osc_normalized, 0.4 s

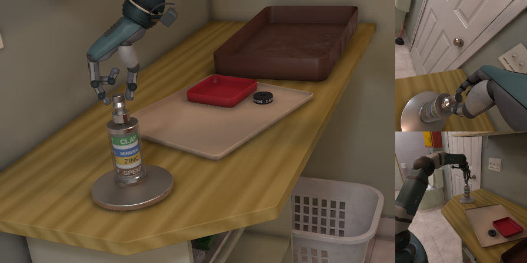R 722 220 193, 0 0 -100, 96 30 0, 13, tips 11 26 125, 18 65 126, 6 44 77. Base. Camera 374 1159 565, 20 -89 -42, -98 -17 -10

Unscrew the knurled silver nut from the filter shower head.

[0.000, 0.000, 0.000, 0.000, 0.000, 0.000, 1.00, -0.012, 0.107, -0.020, 0.016, -0.112, -0.026, 0.000, 0.000, 0.000, 0.000, 0.000, 0.000]
